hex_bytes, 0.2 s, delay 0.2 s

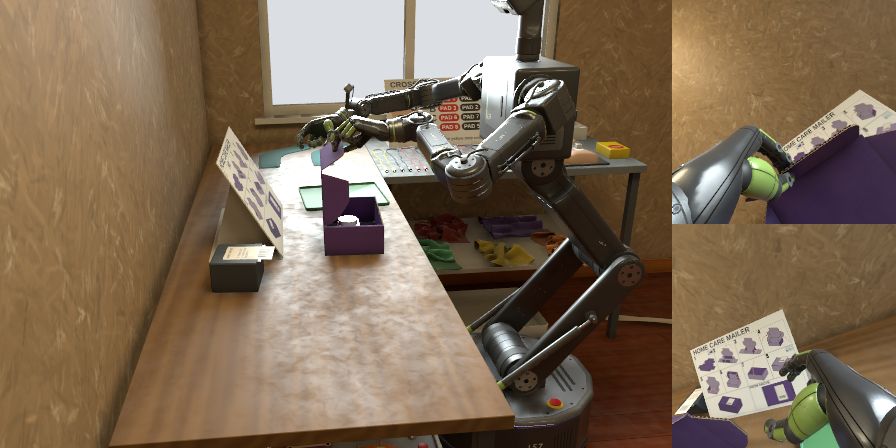R -77 483 1966, -20 47 -86, -98 -1 22, 62, tips 15 8 124, 24 85 126, 6 86 125, -10 41 66, -22 39 60. L -3 425 1675, -74 67 -3, 67 74 1, 0, tips 15 -38 124, 23 -51 125, 7 -51 125, -10 -40 61, -21 -39 55. Base. Camera 1447, -1 36 93, 100 2 0

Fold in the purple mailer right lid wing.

84F8A19938108938245878008008008008008008008008008008008008008008007FC8968389F87FC7FCFFF8008008008008008008008008008017F57E9800800800800800800
